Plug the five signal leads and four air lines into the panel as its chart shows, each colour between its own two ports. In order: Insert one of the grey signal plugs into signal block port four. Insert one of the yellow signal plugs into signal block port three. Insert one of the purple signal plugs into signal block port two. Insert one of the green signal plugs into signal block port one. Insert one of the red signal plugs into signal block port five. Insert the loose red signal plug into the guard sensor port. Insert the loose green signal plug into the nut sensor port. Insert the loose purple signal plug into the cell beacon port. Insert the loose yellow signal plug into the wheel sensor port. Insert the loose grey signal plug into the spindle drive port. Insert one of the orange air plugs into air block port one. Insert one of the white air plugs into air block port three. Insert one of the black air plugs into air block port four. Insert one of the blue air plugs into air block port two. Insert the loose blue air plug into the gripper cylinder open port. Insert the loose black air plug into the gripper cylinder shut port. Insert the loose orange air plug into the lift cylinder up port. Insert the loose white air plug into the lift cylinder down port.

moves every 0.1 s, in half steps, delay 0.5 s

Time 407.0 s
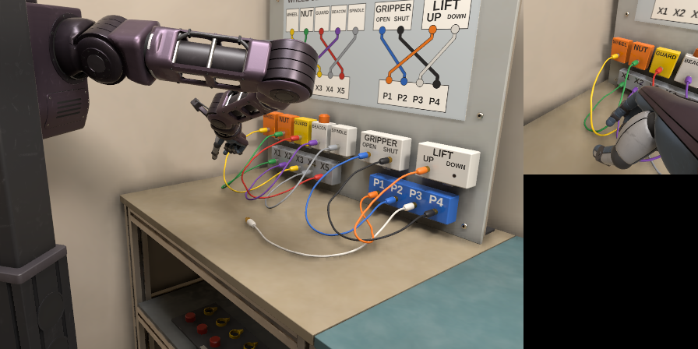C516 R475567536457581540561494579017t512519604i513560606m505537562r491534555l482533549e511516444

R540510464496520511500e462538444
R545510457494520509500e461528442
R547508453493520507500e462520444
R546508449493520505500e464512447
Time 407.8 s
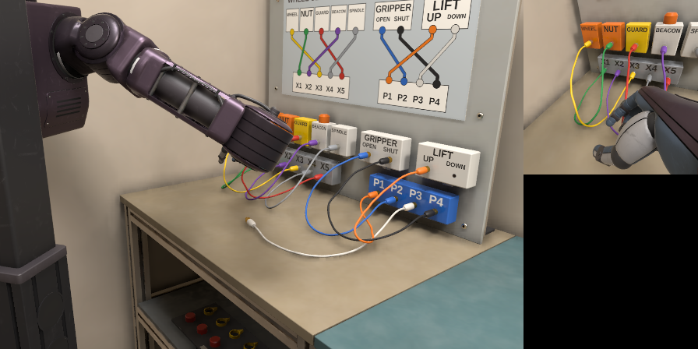C516 R485570528452573548577510563017t512519604i513560606m505537562r491534555l482533549e497537424

R519502472496508499500
R513500481498506498500
R506500491498504500500
hold
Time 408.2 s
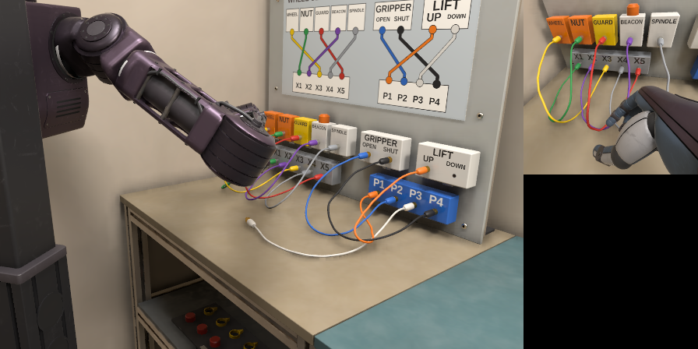C516 R494572518455574550583514553017t512519604i513560606m505537562r491534555l482533549e491538415

hold
R511506484500502498500
R522512462500504498500e466508469
R524524429501508496500e422532449
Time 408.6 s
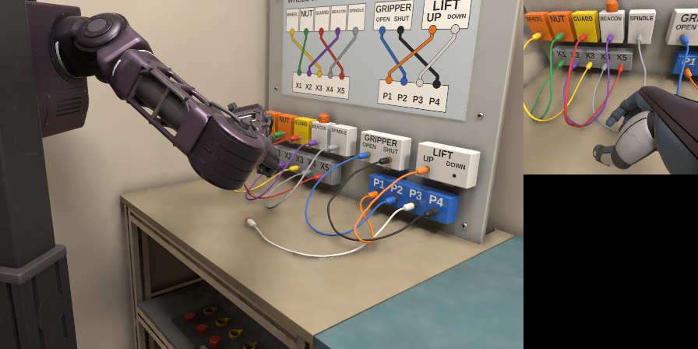C516 R498572512458576550586515548017t512519604i513560606m505537562r491534555l482533550e488537411

R518538405506512491500e379550438
R508548395510514486500e347554442
R498552399511516484500e342548459
R491552426510514486500e373538482
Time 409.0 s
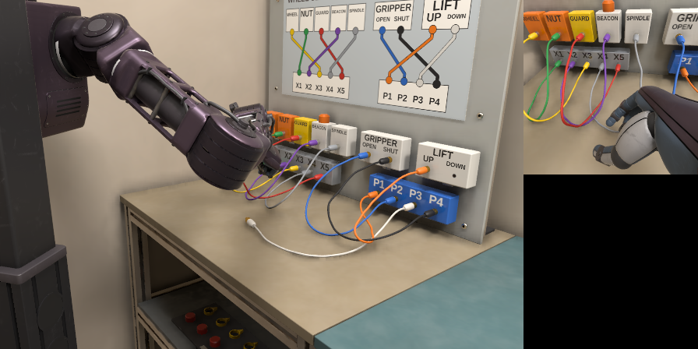C516 R500573510459576550587515547017t512519604i513560606m505537562r491534555l482533550e485538408

R490552455506510489500e414526495
R493534483
R497514496
hold
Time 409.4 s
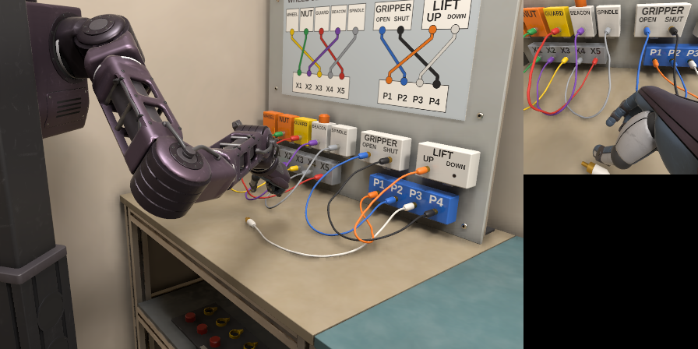C516 R504580491468576557591507541017t512519604i513560606m505537562r491534555l482533550e458547398

hold
hold
hold
hold
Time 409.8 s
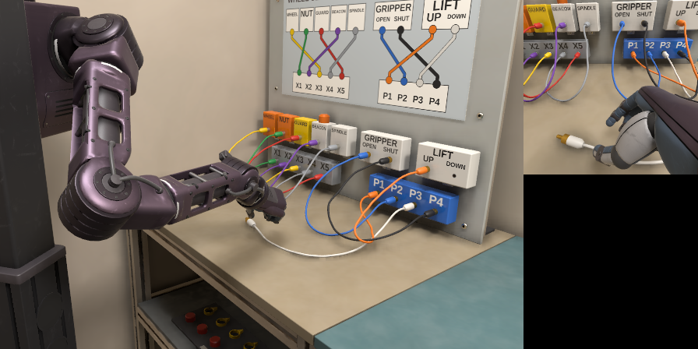C516 R502589483477575562593500535017t512519604i513560606m505537562r491534555l482533549e447551397

R499500504
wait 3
R495506515
R490514526
R488518533
R487518531500500500500
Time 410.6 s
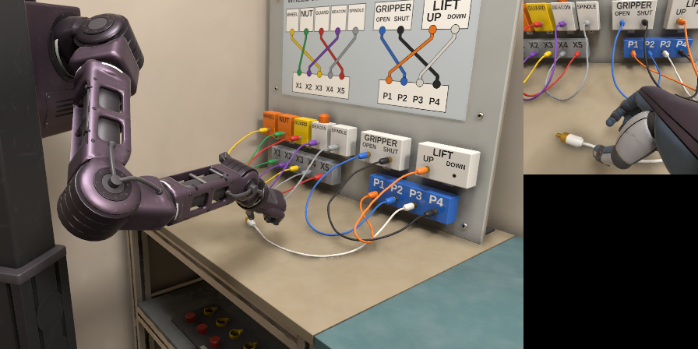C516 R502589483477575562593500535017t512519604i513560606m505537562r491534555l482533549e447551397

R489518530
R489520528
R490518526
R491514520
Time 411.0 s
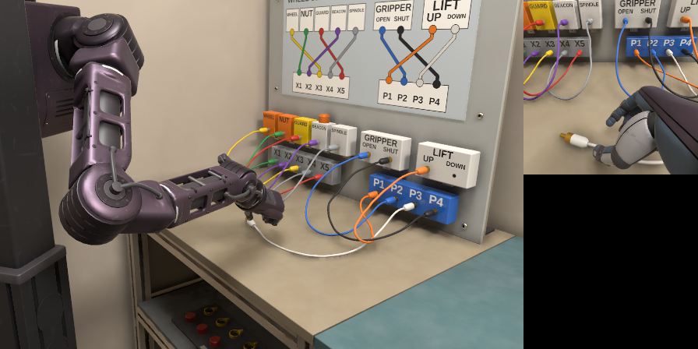C516 R501591487477575562593500535017t512519604i513560606m505537562r491534555l482533549e446554400

R493512516
R492514514
R494516513
R494514513
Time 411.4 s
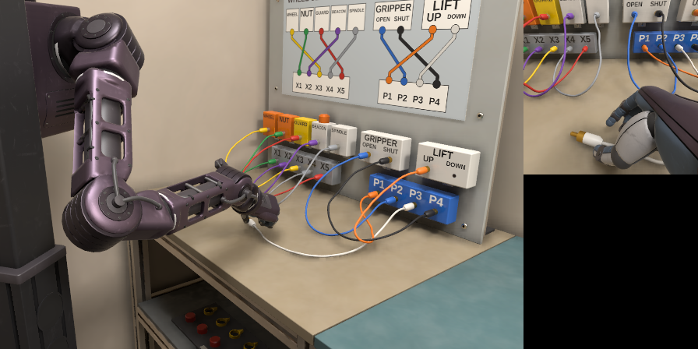C516 R499595492477575562594500535017t512519604i513560606m505537562r491534555l482533549e445559405

hold
hold
R498502502
Rt500503500i500493499l501499501
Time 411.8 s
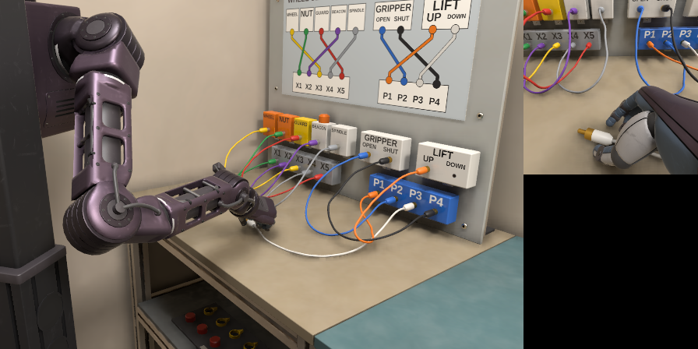C516 R498598495477575562593500535017t512519604i513560606m505537562r491534555l482533549e444562407

hold
hold
Rt499503500i500496500
Rt499503500i500497500
Rt499503500i500496500
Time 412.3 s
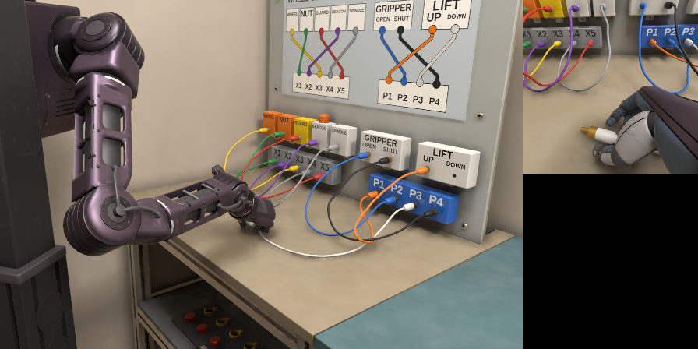C516 R498598496477575562594500535016t513519604i513559606m505537562r491534555l482533550e443563408

Rt499504500i500496500
Rt499504500i500496500
Rt499504500i500496500
Rt499502499i500498499
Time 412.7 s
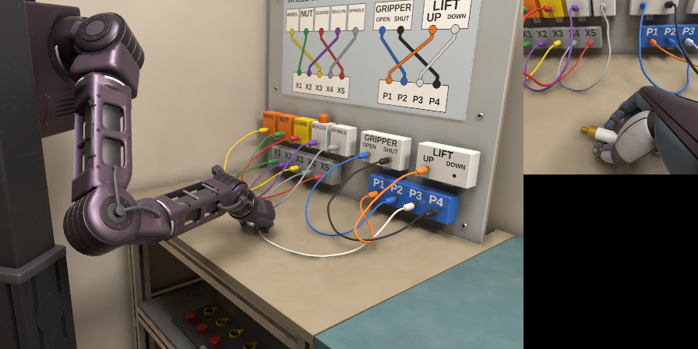C516 R498599496477575562594500535010t514522604i513553605m505537562r491534555l482533550e443563408

Rt499507498i501492497m500500499r500500499l500500499
Rt500513496i502487495m500500497r500500497l500500498
R498500502t500515496i502486495l501500498
R498498502t500515495m500500497l501500498
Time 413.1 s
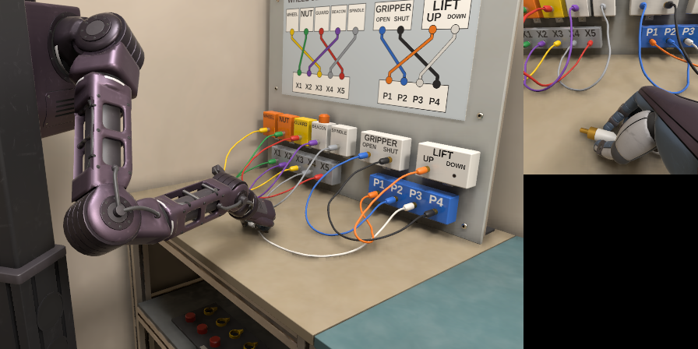C516 R498598496477575562594500535006t514524605i513550606m505537562r491534555l482533550e443563408

R500496502t500513496i502490496m500500497r500500498l501500498
Rt500508498i501494498r500500498
Rt501506498i501495498m500500497r500500498l500500498
Rr500500498l500500498
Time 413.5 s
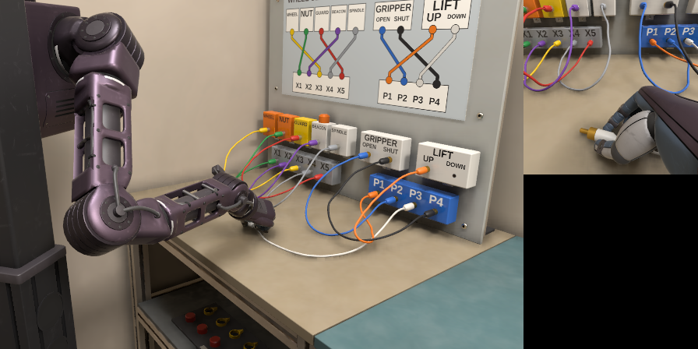C516 R497599496476575562593500535005t514525604i513547605m505537560r491534553l482533549e443563408

Rm500500498r500501498
R498494502t501508498i501492498l500501499
R498474498502500500500t502513497i502488496m500500499r500501499l500501499
R498446490502500502500m500501498r500501499
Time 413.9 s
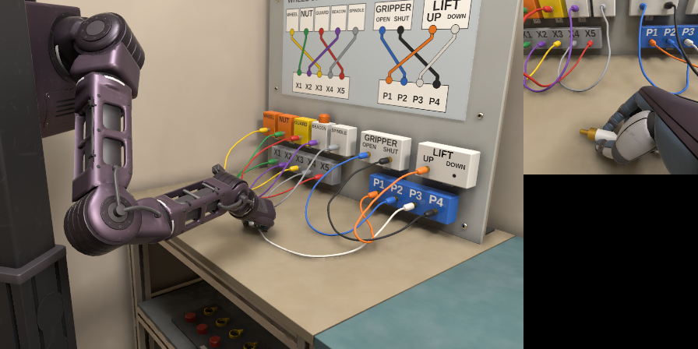C516 R498598496477575562594500535005t513525604i513548605m506537556r492533551l482533546e443562408

R504418475509504505500t502514496i502487495r500501498l500501499
R511400459514510510500l500501499
R527398448516516511500t502516495i503484494r500501499l500501499
R545404443517522513500t502519493i503482492r500501499l500501499
R565416444515530514500t503522491i504479490e509478482
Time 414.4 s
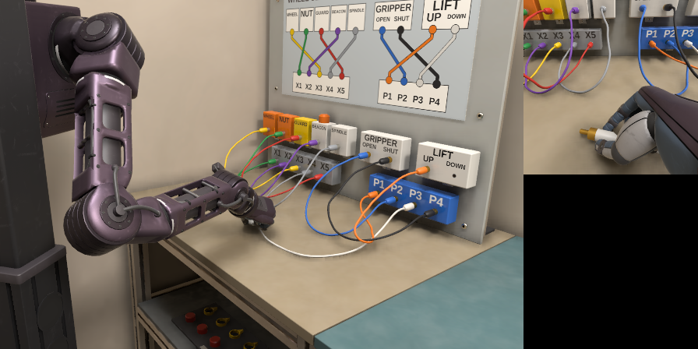C516 R498595495477574562594500535004t513525604i514548605m506537555r492534549l482534545e444561406

R582430447512536512500t504525490i502477488e513506506
R595446453508542513500t506527488i502474485e530516519
R604458459504544511500t506528487e549512522
R611470464500546512500
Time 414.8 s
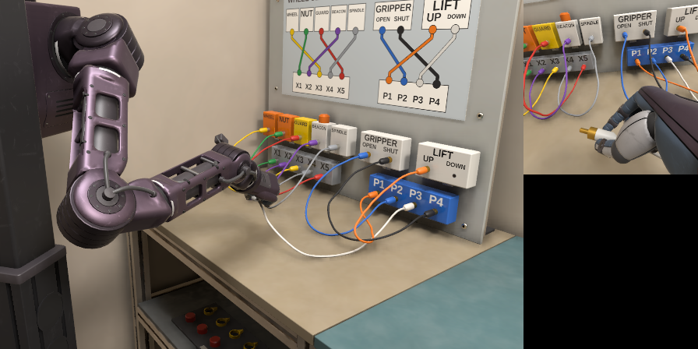C516 R502576486477567570596503528004t513526604i515548605m506538553r492535548l482535543e445552398

R614478469498550513500
R618486477496552511500
R621492483494552511500e590490537
R622498488492550512500e595480542
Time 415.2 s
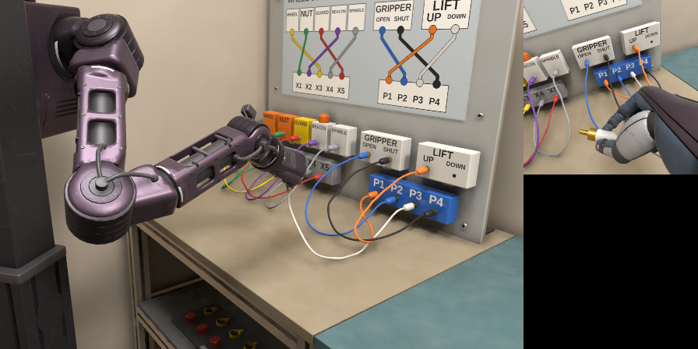C516 R519562476491560579599511503004t513526604i514547605m506538553r492536547l481535543e451553399

R623502492490552510500e597478554
R622506499490552510500e598470560
R623510505490552510500e601458563
R622516511490550512500e601450576
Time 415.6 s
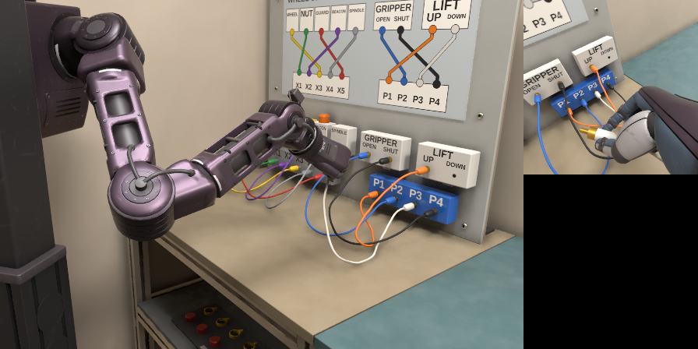C516 R543558470511561578594519471004t513526604i513547605m506538553r492536547l481535543e466553406

R616520514490548510500e595444587
R597518517491536506500
R570514516492520503500
R538508509496508501500
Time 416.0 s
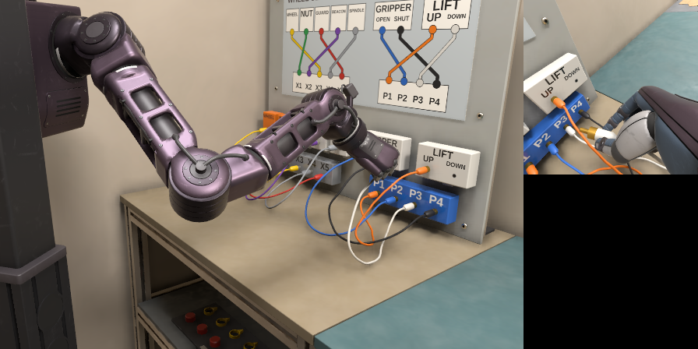C516 R568559468531567567577524441004t514526604i513547605m506538553r492536547l481535543e486547417

hold
R500500500t504525489i505477488m500500499
Rt503517494i503485493
Rt502513496i502488495
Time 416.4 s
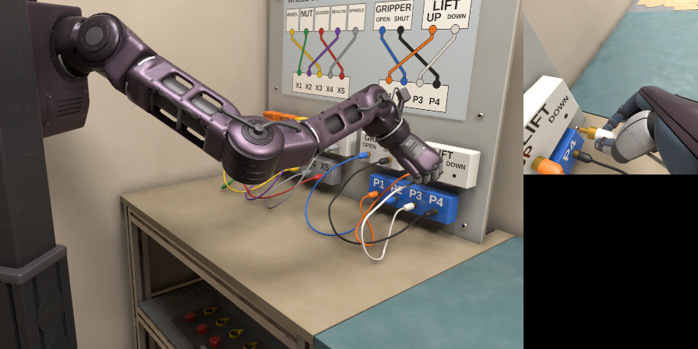C516 R590564471543573553556525421004t514526604i513547605m506538553r492536547l481535543e501537432

hold
hold
R496500499
hold
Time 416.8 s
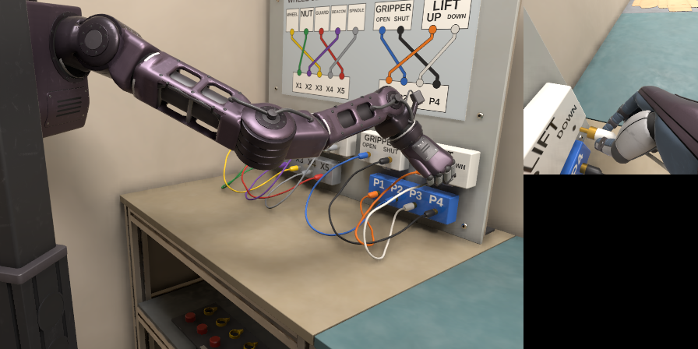C516 R593564471544573552554524420004t514526604i513547605m506538553r492536547l481535543e502536434

hold
hold
R505496505498490502500
R511496506497482505500
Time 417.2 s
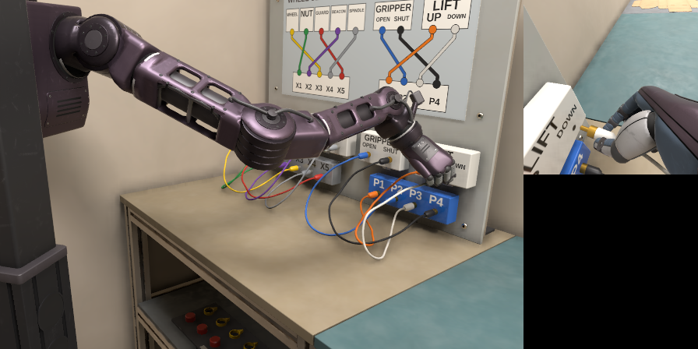C516 R593564471544573552554524419004t515526604i513548605m506538552r492536547l481535543e502536434

R513498506497486505500
R509498506
R505498507
R505498507
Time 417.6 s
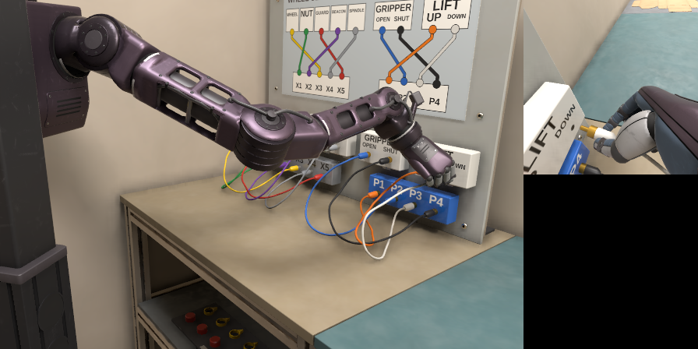C516 R593565471544573552555524420005t515526604i513548605m506538552r492536547l481535543e502536434

R503498504
hold
Rt501515495i502486494
Rt501513496i502487495
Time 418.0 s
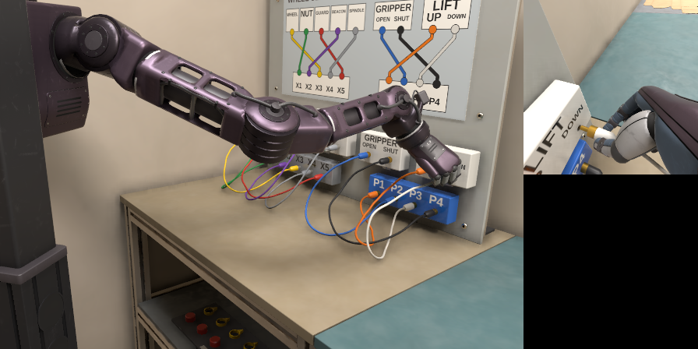C516 R596564472538575554560524424005t515526604i513548605m506538552r492536547l481535543e504533436

Rt501515495i502486494
R499500504t501513496i502488496
R504500509
R506498513t502515495i503486494
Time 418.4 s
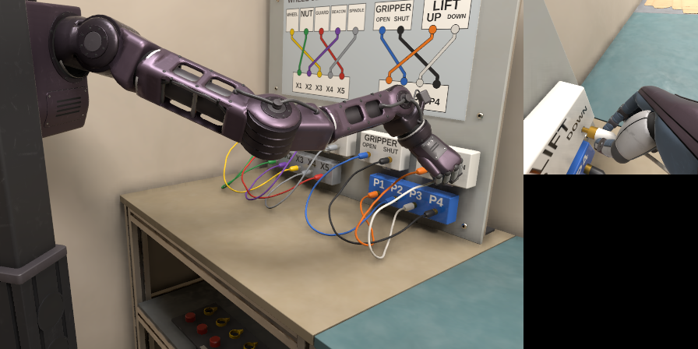C516 R597564473538575554560524424005t514526604i513548605m506538552r492536547l481535543e505532436

R507498515t503517494i504482492
R507498515t504520493i504480491
Rt503523491i504478490
R503496508500498498500t504526489i505476487
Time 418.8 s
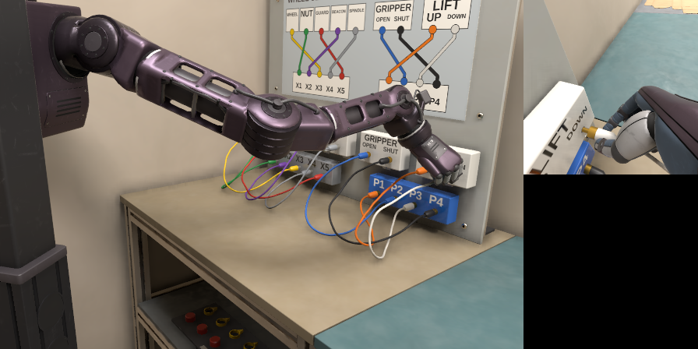C516 R597565473538575554560524424004t514526604i513548605m506538552r492536547l481535543e505532437

Rt505528487i506473485
R501500508t505527488
hold
R502498510
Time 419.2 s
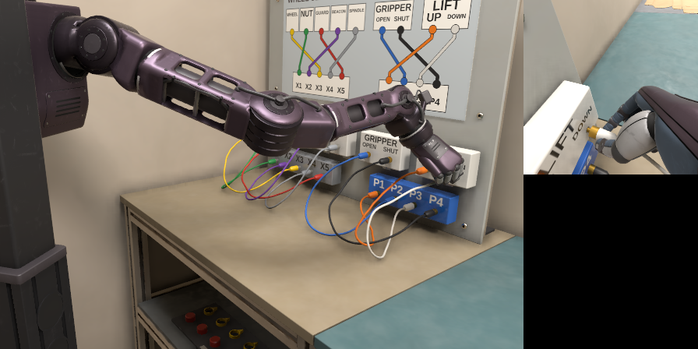C516 R598564474538576554560525424004t513526604i513548605m506538552r492536547l481535543e506531439

R504498511
R507498515
R509498519
R510498521
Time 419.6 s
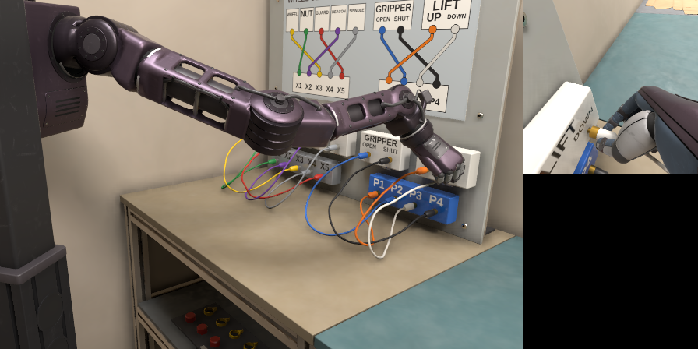C516 R598564474538576554560524424003t513527604i513548605m506538552r492536547l481535543e506531439

hold
R504498513
Rt504527488
hold
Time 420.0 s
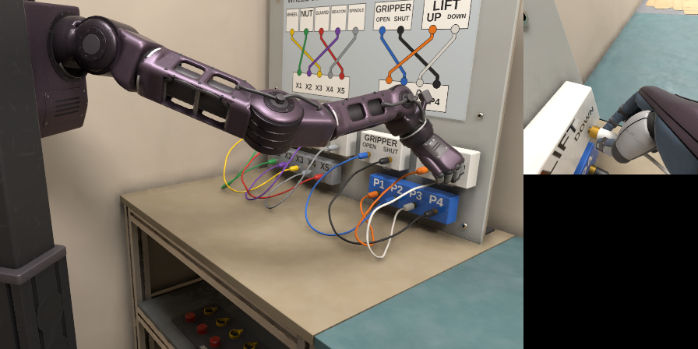C516 R598564475538576553560524424003t512527604i513548605m506538552r492536547l481535543e506530440

hold
R501500508
R496500503
R494500499
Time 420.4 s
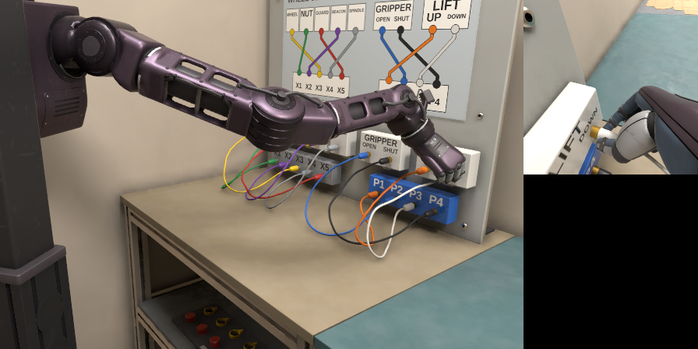C516 R599564475538576553560524424003t512528604i513548605m506538552r492536547l481535543e507530441

R493500495
R493500495
Rt502524490i505475488
Rt501521492i504479490
Rt501523490i505476488
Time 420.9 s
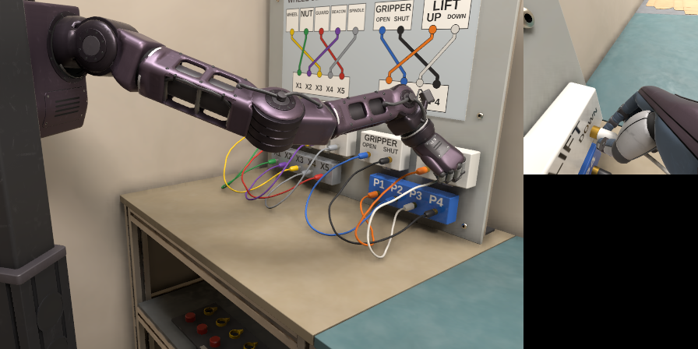C516 R599564475538575554560524424003t513527604i513548605m506538552r492536547l481535543e506531440

Rt501526488i505474486
Rt500514495i502486494
Rt500500501i500500501
Rt500498500i500502500
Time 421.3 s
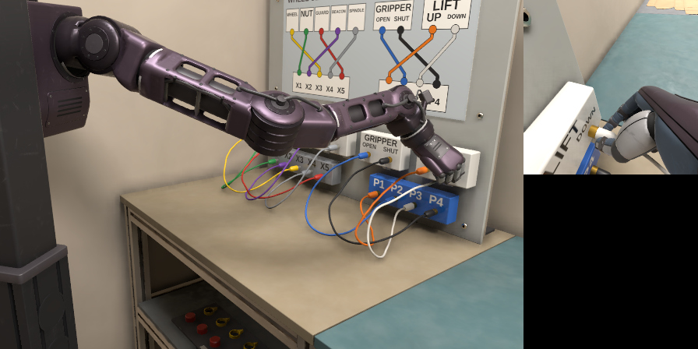C516 R599564475538575554561524424003t514527604i513548605m506538552r492536547l481535543e506531439

Rt500496500i500504500
R496498499t499492499i499511499m500500502r500500501l500500501
Rt498492499m500499506r500497503l501498504
Rt499496500m500499504r500498505l500499503
Rt499500500i500502500m500499506r500499503l501498504
Rm500500505r500500502l500500503
Rr500500502
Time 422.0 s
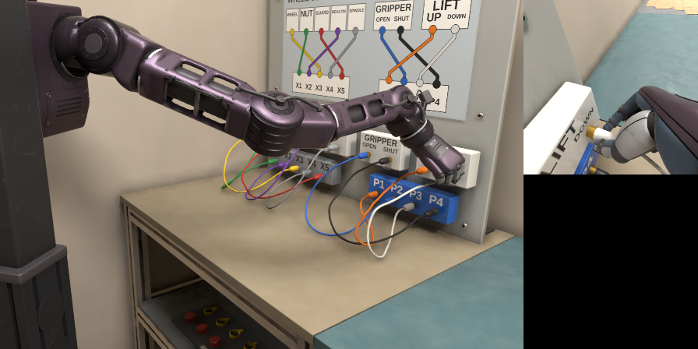C516 R598565474538575554560524424009t514523605i513551605m506538552r492536547l481535543e505531438

Rl500500501
Rm500500502r500500502l500500501
R491486494r500500502e502492487
R480468481
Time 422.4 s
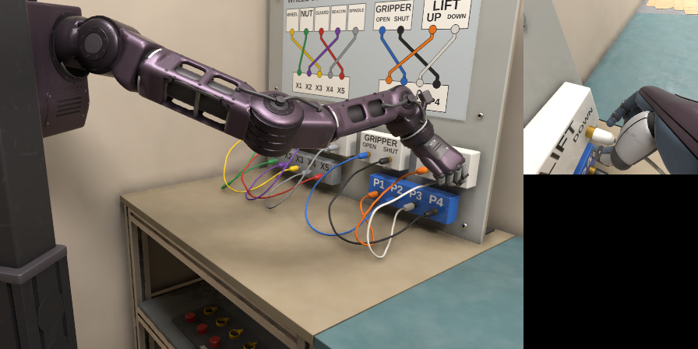C516 R598564474538575554560524424018t513518604i512560605m506537558r492534551l482533547e505531438

R469442483503498493500r500500502
R456420502504496479500l501499501
R441416521508492466500
R422430530514488455500
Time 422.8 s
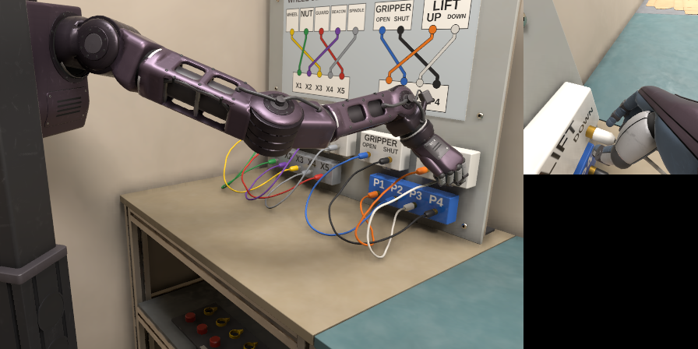C516 R598564474538575554560524424017t513519604i513559605m506537562r492534554l482533549e505531437

R403452515517484456500e423576447
R392470485514482467500e409570435
R386482455511480480500e402554428
R388488439508482490500e400536426
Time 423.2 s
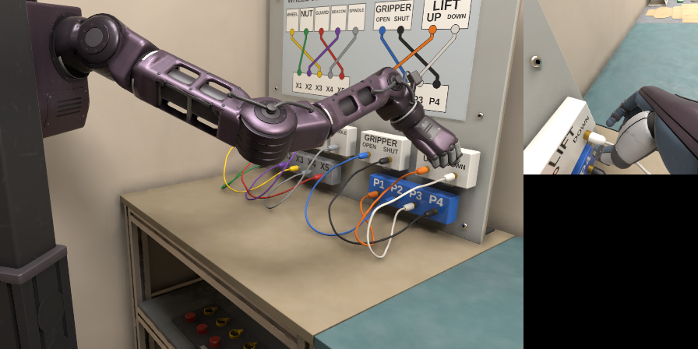C516 R590550473545569557565518426017t513519604i513559605m506537563r492534556l482533550e500535429

R392490432506484499500
R396490429505484503500
R407490435503486506500
R424488451
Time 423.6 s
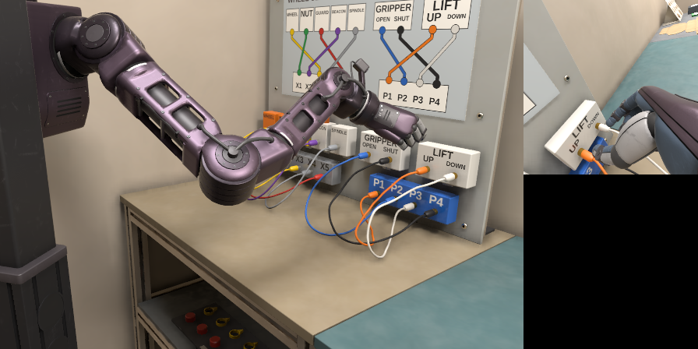C516 R570542472552551568576508436017t513519604i513559605m506537563r492534556l482533550e483549417

R448490471500494502500
R476496488
hold
hold
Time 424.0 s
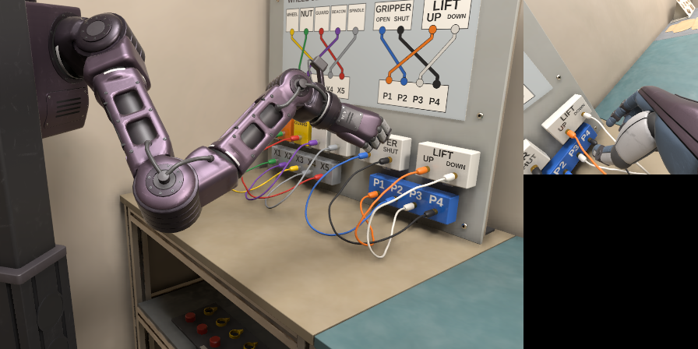C516 R550540458545549575582511444017t513519604i513559605m506537563r492534556l482533550e464551403

hold
R496500503
hold
hold
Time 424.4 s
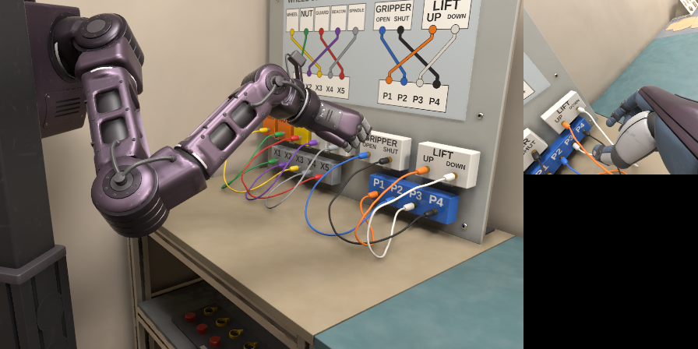C516 R543538453542549576583512446017t513519604i513559605m506537563r492534556l482533550e457551399

hold
hold
hold
hold
hold
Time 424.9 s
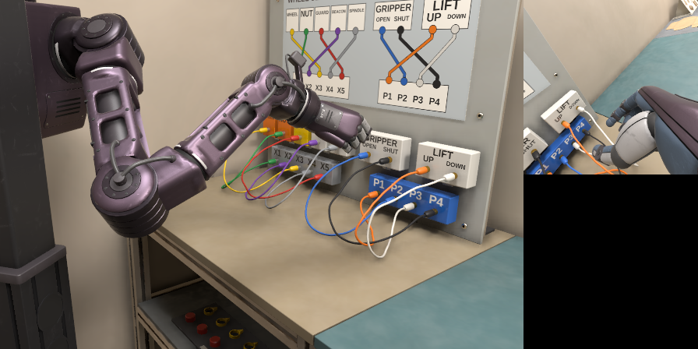C516 R543538453542549576583512446017t513519604i513559605m506537563r492534556l482533550e457551399

hold
hold
hold
hold
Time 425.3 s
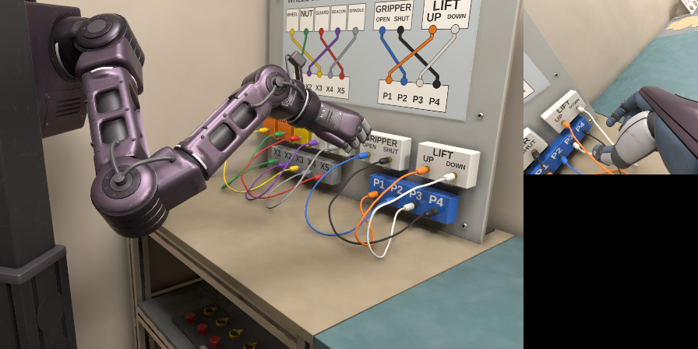C516 R543539453542549576583512446017t513519604i513559605m506537563r492534556l482533550e457551399

hold
hold
hold
hold
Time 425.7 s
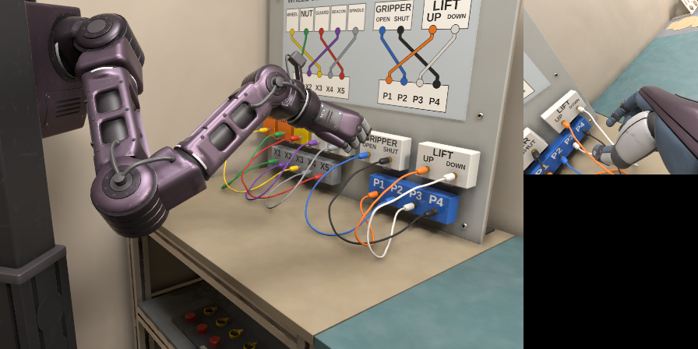C516 R543539453542549576583512446017t513519604i513559605m506537563r492534556l482533550e457551399

done
